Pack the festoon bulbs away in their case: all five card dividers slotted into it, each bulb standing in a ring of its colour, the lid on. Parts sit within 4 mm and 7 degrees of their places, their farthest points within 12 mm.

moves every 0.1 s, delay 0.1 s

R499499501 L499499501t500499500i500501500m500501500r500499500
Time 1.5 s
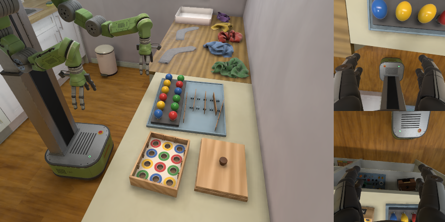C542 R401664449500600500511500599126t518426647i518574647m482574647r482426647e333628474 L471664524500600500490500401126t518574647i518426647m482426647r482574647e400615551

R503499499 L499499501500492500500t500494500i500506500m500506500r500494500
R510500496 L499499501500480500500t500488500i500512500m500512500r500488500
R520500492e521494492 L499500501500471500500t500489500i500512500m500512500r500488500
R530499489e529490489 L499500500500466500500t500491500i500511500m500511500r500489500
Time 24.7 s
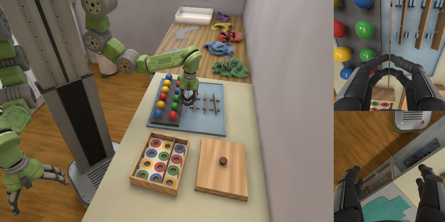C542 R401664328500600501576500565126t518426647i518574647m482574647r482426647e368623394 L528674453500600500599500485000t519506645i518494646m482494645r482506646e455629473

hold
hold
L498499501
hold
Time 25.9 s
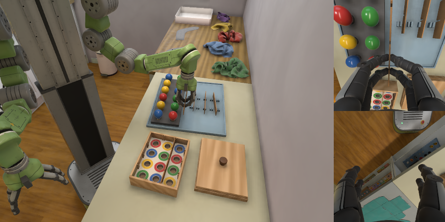C542 R401664328500600500576500564126t518426647i518574647m482574647r482426647e368623394 L523668443500600500599500484000t519506645i518494646m482494645r482506646e454627472

L475501451498502501500
L475501450498502500500
L475500450498502500500
L475500450498502501500
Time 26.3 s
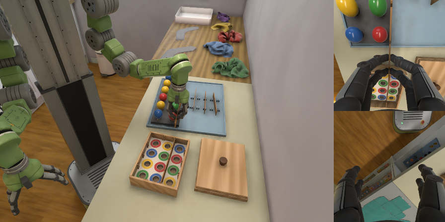C542 R401664328500600500576500565126t518426647i518574647m482574647r482426647e368623394 L512669420500600498598500481000t519506645i518494646m482494645r482506646e453628466

L475500451498502501500
L475500451498502501500
L475500450498502501500
L476500450498502500500
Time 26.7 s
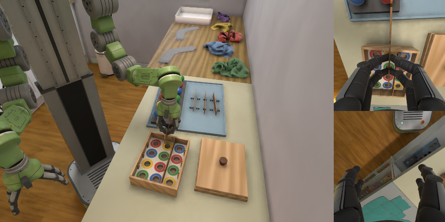C542 R401664328500600500576500565126t518426647i518574647m482574647r482426647e368623395 L502669398498600497598501478000t519506645i518494646m482494645r482506646e453629457

L476500451498502500500
L476500452498502500500
L478501457498502501500
L482503463
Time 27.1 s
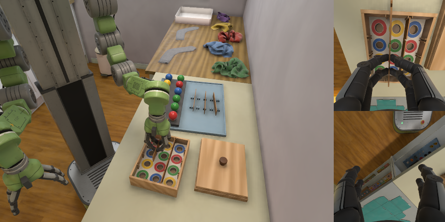C542 R401664328500600500576500565126t518426647i518574647m482574647r482426647e368623395 L491670377498600496597501475000t519506645i518494646m482494645r482506646e454627445

L488506474498501500500
L493507484
L497504494
hold
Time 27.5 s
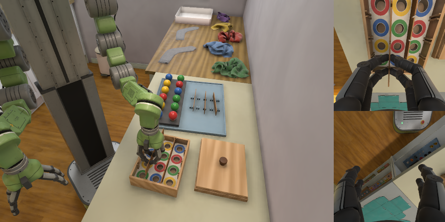C542 R400664328500600500576500565126t518426647i518574647m482574647r482426647e368623395 L486672366498600495596501474000t519506645i518494646m482494645r482506646e454626438

hold
L500499501499500500500
hold
L500500501
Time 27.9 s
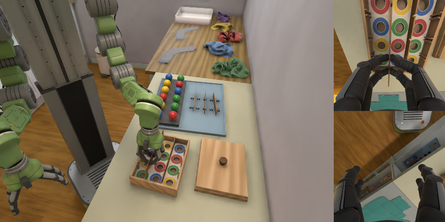C542 R401664328500600500576500565126t518426647i518574647m482574647r482426647e368623395 L486672366498600493596500474000t519506645i518494646m482494645r482506646e454626438

L500503501
L500505500
L500506501
L500506501
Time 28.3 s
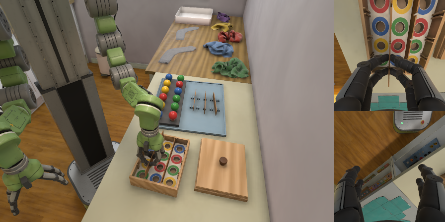C542 R401664328500600501576500565126t518426647i518574647m482574647r482426647e368623395 L486674365498600493596500474000t519506645i518494646m482494645r482506646e454627438

L500506504
L501504505
L501504504501500500500
L500505502502500499500
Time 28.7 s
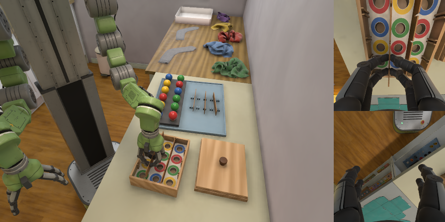C542 R400664328500600501576500565126t518426647i518574647m482574647r482426647e368623395 L487677366498600494596501474000t519506645i518494646m482494645r482506646e454628439

L500507501503500499500
L500508501503500499500t500470480r500458465
L499510500
L499511500
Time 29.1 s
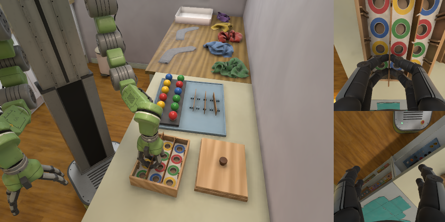C542 R400664328500600501576499564126t518426647i518574647m482574647r482426647e368623395 L487680366499600498597500474000t519506645i518494646m482494645r482506646e454627437

L500512500
L500513501
L499513501
L499512502
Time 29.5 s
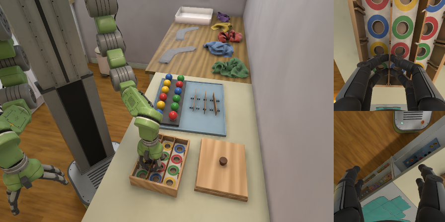C542 R401664328500600500576500565126t518426647i518574647m482574647r482426647e368623395 L486685366499600498597500474000t519506645i518494646m482494645r482506646e454628437

L500510502
L499512503
Lt500469479
hold
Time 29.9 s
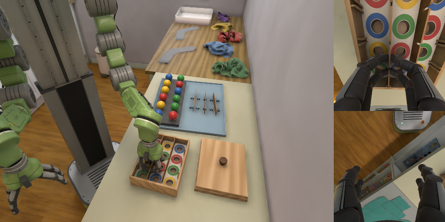C542 R400664328500600500576500565126t518426647i518574647m482574647r482426647e368623395 L486686366500600497597499474000t519506645i518494645m482494645r482506645e454629436

hold
L499508503502500501500
L500505502503500500500t500476486i500535477m500534477r500466477
L500503501t500491496i500513494m500513494r500487494
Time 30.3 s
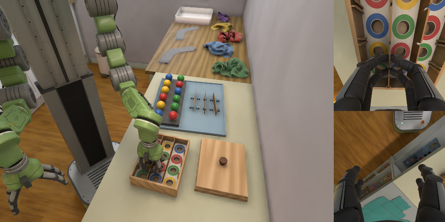C542 R400664328500600500576500565126t518426647i518574647m482574647r482426647e368623394 L486686365500600499597500474000t519506645i518494645m482494645r482506645e454628436

L500501501t500501500i500501500m500500501r500500501
Lt500501500i500499500m500499500r500501500
Lt500502500m500499500r500501500
Lt500502499i500499499m500499499r500502499
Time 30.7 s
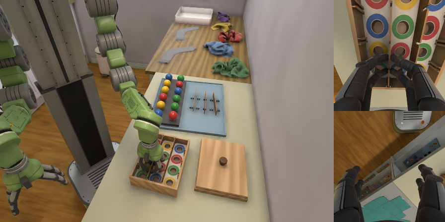C542 R401664328500600500576500565126t518426647i518574647m482574647r482426647e368623394 L486686365500600500597500474000t519508646i518492646m482491646r482508646e454628435

Lt500503499i500498499m500498499r500503499
Lm500497500
L500499501t500501500i500498500r500502500
L500494502m500499500
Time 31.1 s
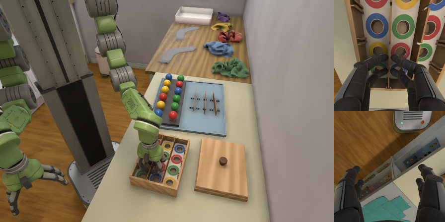C542 R401664328500600501576500564126t518426647i518574647m482574647r482426647e368623395 L486687365500600500597500474005t519511645i518490645m482489645r482510645e454628435

L500488502t500501501i500498501m500499500r500502501
L501481504t500502502i500497501m500498501r500503501
L503475508t500502501
L510474522t500502501
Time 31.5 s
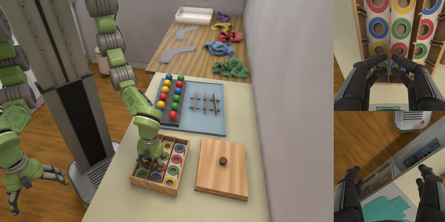C542 R400664328500600501576500564126t518426647i518574647m482574647r482426647e368623395 L487681366500600500597500474009t519512646i518488646m482488646r482512646e454627436

L518478537
L522488547500499501500m500499500
L525496551
L526500553501499500500
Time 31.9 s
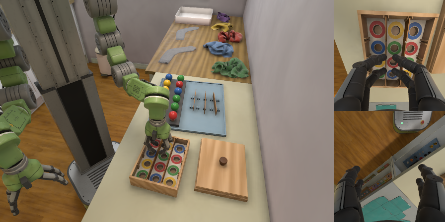C542 R400664328500600501576499565126t518426647i518574647m482574647r482426647e368623395 L495673382499600499597500475011t519514647i518487646m482486647r482513646e454628445

L526501552501499500500
L525501552501498500500
L525501552
L525500552
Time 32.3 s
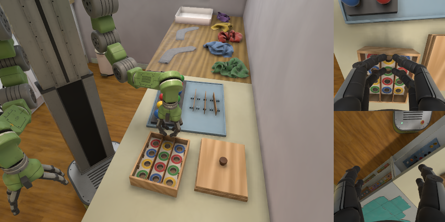C542 R401664328500600501576499565126t518426647i518574647m482574647r482426647e368623395 L506673405499600499597501477011t519514647i518487646m482486647r482513646e454630457

L525500552501499500500
L525500552
L525501552501499499500
L525501552501498499500
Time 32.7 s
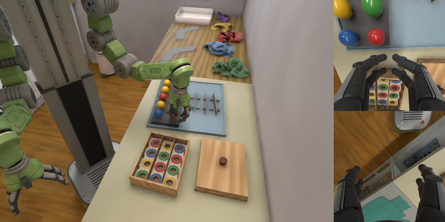C542 R401664328500600501576500565126t518426647i518574647m482574647r482426647e368623394 L516674427499600499597501478011t519514647i518487646m482486647r482513646e454631466

L525500551
L525500551501499500500
L525500551501499500500
L525500552
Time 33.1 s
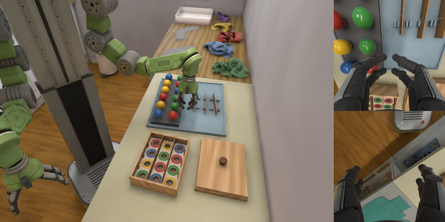C542 R401664328500600501576500565126t518426647i518574647m482574647r482426647e368623394 L527674449499600499598501480011t519514647i518487646m482486647r482513646e456630472

L524501550501499499500
L522504545
L518508538501499499500
L511511525
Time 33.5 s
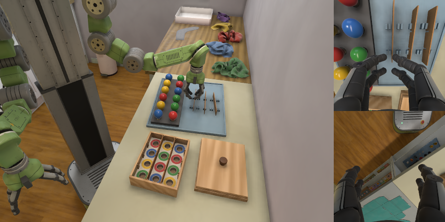C542 R401664328500600500576500565126t518426647i518574647m482574647r482426647e368623394 L537675470499600500598501481011t519514647i518487646m482486647r482513646e462628476

L505512513
L501508505
hold
L499499500500500500500
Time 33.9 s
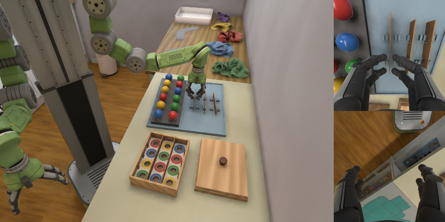C542 R401664328500600500576500565126t518426647i518574647m482574647r482426647e368623394 L540680475500600500598500482011t519514647i518487646m482486647r482513646e464630478

L499499500
hold
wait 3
L500500500
hold
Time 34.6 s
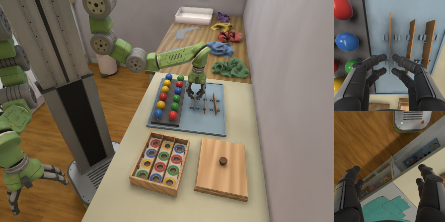C542 R401664328500600500576500565126t518426647i518574647m482574647r482426647e368623394 L540680475499600500598501482011t519514647i518487646m482486647r482513646e464630478

L499499500
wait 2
L499504500
L499510500
L499513499
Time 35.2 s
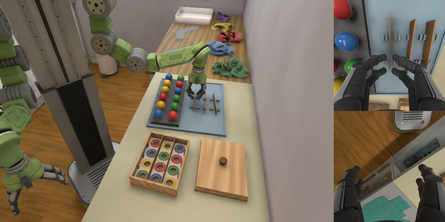C542 R401664328500600500576500565126t518426647i518574647m482574647r482426647e368623394 L540681475499600500598501482011t519514647i518487646m482486647r482513646e464630478

L499515500
L498514500
L498512500
L499510500
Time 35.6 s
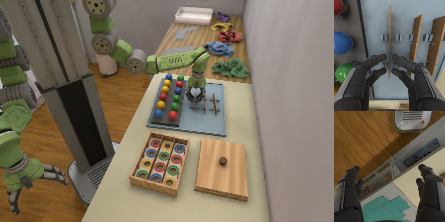C542 R401664328500600500576500565126t518426647i518574647m482574647r482426647e368623394 L540687475499600500598501482011t519514647i518487646m482486647r482513646e464632478

L499508501t500497500i500502500m500503500r500498500
L499505501t500495500i500504500m500505500r500496500
L500501502t500495500
Lt500495500i500504500m500505500r500496500
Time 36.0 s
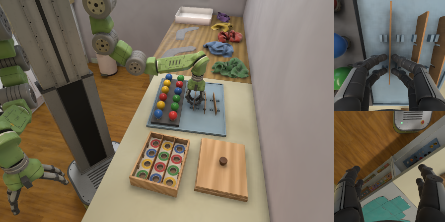C542 R401664328500600500576500565126t518426647i518574647m482574647r482426647e368623394 L540691475499600500598501481007t519511647i518488646m482488647r482512646e463633478

Lt500495500i500504500m500505500r500496500
Li500504500m500505500r500496500
Lt500499499i500501499m500502499r500499499
L498499500t500487493i500519490m500519490r500482491
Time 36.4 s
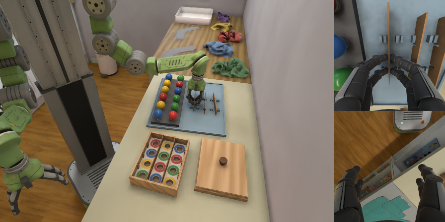C542 R401664328500600500576500565126t518426647i518574647m482574647r482426647e368623394 L540691475499600500598501482000t519507647i518491647m482492647r482509647e464633478

L498496500t500475484i500535477m500535476r500466477
L499492500t500467477i500544465m500543464r500457465
L500487500
L499482501t500469478r500459467
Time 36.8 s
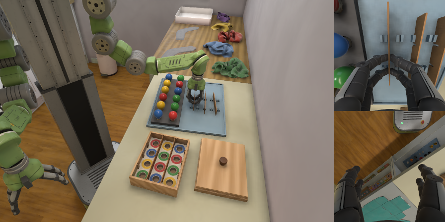C542 R401664328500600500576500565126t518426647i518574647m482574647r482426647e368623394 L540689475499600500598501482000t519505646i518493646m482494646r482506645e463633478

L499475501m500542466
L499471500
L497468495
L494467489500502500500
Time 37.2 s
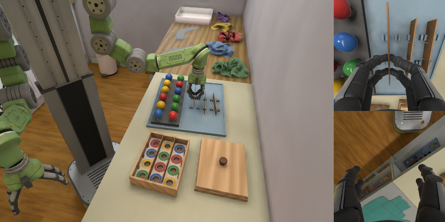C542 R401664328500600500576500565126t518426647i518574647m482574647r482426647e368623394 L540679475500600500598500482000t519505646i518493645m482494645r482506645e464630478

L489475480500508501500
L485485472499515501500
L481494465499518501500
L479498460499518501500
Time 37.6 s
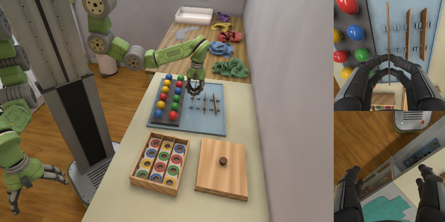C542 R401664328500600500576500565126t518426647i518574647m482574647r482426647e368623394 L536669466499600500595500470000t519505646i518493645m482494645r482506645e462626476

L479500459499518501500
L478500459499519501500
L479500460498519500500
L479500460498518500500
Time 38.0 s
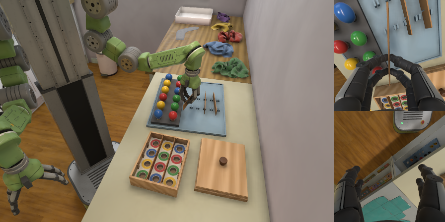C542 R401664328500600500576500565126t518426647i518574647m482574647r482426647e368623394 L527669448498600500583501445000t519505646i518493645m482494645r482506645e457625472

L479500460499518501500
L478500460499518502500
L479500459499518501500
L479500459499518501500
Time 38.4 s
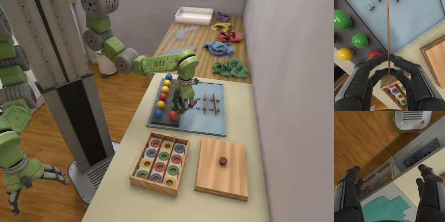C542 R401664328500600500576500565126t518426647i518574647m482574647r482426647e368623395 L518669430497600499565501424000t519505646i518493645m482494645r482506645e455625468

L479500459499518501500
L479500460499518501500
L479499460498518501500
L479499460498518501500
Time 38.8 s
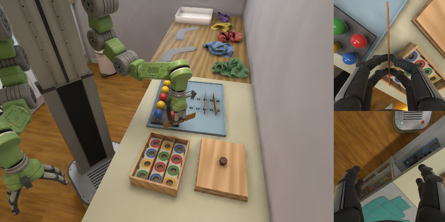C542 R401664328500600500576500565126t518426647i518574647m482574647r482426647e368623395 L510669412496600500541502409000t519505646i518493645m482494645r482506645e455624461

L479500460499518501500
L479500460499518501500
L479500459499518501500
L479500460499518501500
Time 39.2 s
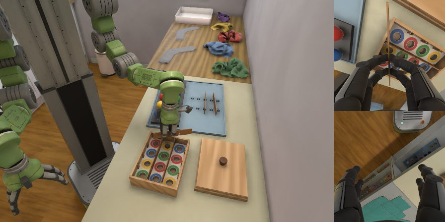C542 R401664328500600500576500565126t518426647i518574647m482574647r482426647e368623395 L501669394494600500515501401000t519505646i518493645m482494645r482506645e456622452

L479499460499518501500
L479500459499517501500
L481502462499515501500
L483504467498514501500
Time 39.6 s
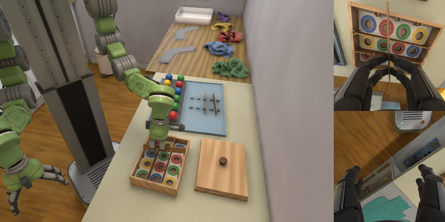C542 R401664328500600500576500565126t518426647i518574647m482574647r482426647e368623395 L492670376493600502488501401000t519505646i518493645m482494645r482506645e457618440

L488506477498511501500
L493508488499508500500
L498506496499504500500
hold
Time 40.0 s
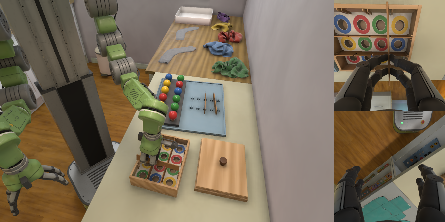C542 R400664328500600501576500565126t518426647i518574647m482574647r482426647e368623395 L486673364492600503471501404000t519505646i518493645m482494645r482506645e457616432

hold
L500499502
hold
hold
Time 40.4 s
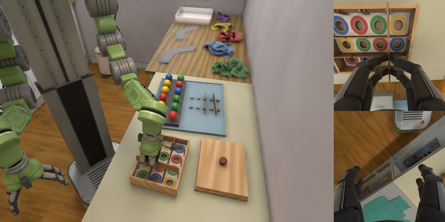C542 R401664328500600500576500565126t518426647i518574647m482574647r482426647e368623395 L486673364492600502470500405000t519505646i518493645m482494645r482506645e457616432

hold
L500499502
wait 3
L500502502500501500500
L500505503500502500500
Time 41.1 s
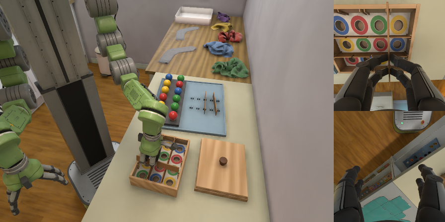C542 R401664328500600500576500565126t518426647i518574647m482574647r482426647e368623395 L486673364492600502470500405000t519505646i518493645m482494645r482506645e457617432

L499507502
L500507502
L502505501
L504504500
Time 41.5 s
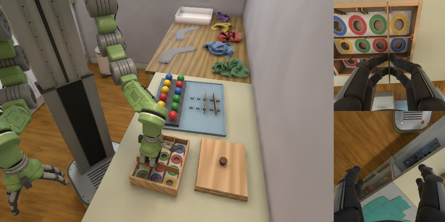C542 R401664328500600501576500565126t518426647i518574647m482574647r482426647e368623395 L486676365492600503468500405000t519505646i518493645m482494645r482506645e457618432

L502504500499500499500
L500504501499500497500
L500505502499500496500
L499507502499500497500
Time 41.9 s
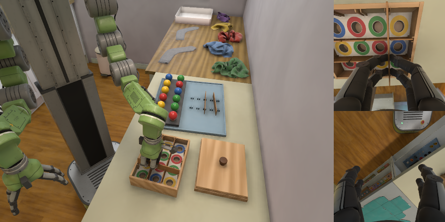C542 R400664328500600500576500565126t518426647i518574647m482574647r482426647e368623395 L487678364494600502469500405000t519504645i518493645m482494645r482506645e456619432

L498510502499500498500
L498513502499500498500
L499514502
L499513502
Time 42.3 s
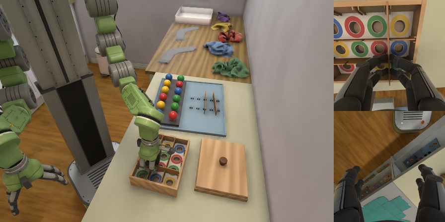C542 R401664328500600501576500565126t518426647i518574647m482574647r482426647e368623395 L486682364498600500468500405000t519504645i518493645m482494646r482506645e454621434

L499513503
L499513503
L499511503
L499514504501500501500
